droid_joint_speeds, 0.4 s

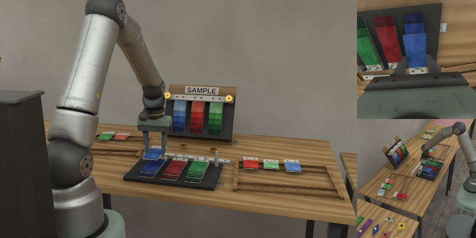R joints 6 26 0 112 0 42 -6, 507 -44 72, 0 0 -100, -1 100 0, 51. Torso joints 512. Base. Camera -618 -448 533, 92 26 -28, 27 -96 -1

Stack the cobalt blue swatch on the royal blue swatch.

[-0.01, 0.04, -0.01, 0.01, 0.00, -0.06, 0.02, 0.58, 0.000, 0.000, 0.000, 0.000]
